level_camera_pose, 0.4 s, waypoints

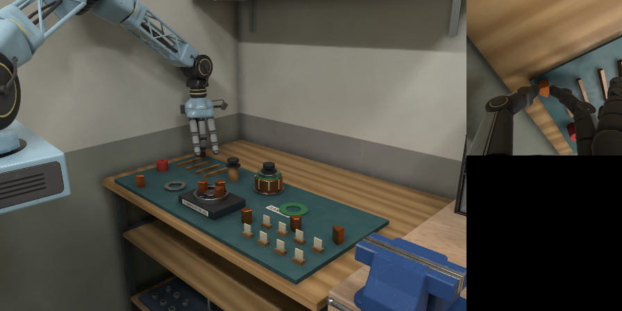R -125 445 1437, 1 100 -5, 23 -5 -97, 15, tips 0 -21 176, 30 121 160, 0 18 178, -30 121 160. Camera 497, -1 32 95, 100 3 0
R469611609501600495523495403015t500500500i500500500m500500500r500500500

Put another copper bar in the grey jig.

R470601602501600495532495405000t500509497i500486509m500485494r500487509
